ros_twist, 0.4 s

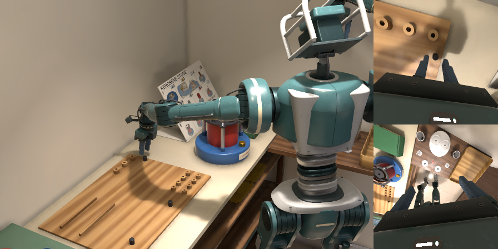R 524 -242 517, 0 0 -100, 0 -100 0, 110. L 499 579 66, 9 14 -99, 81 -59 -1, 34. Base. Camera -1281 575 1101, 88 -9 -46, -12 -99 -3

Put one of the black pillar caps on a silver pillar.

right_twist: {linear: {x: 0.000, y: 0.000, z: 0.000}, angular: {x: 0.00, y: 0.00, z: 0.00}}
right_gripper: {position: 0.110}
left_twist: {linear: {x: -0.001, y: 0.003, z: -0.015}, angular: {x: 0.00, y: 0.00, z: 0.00}}
left_gripper: {position: 0.034}
cmd_vel: {linear: {x: 0.000, y: 0.000}, angular: {z: 0.000}}
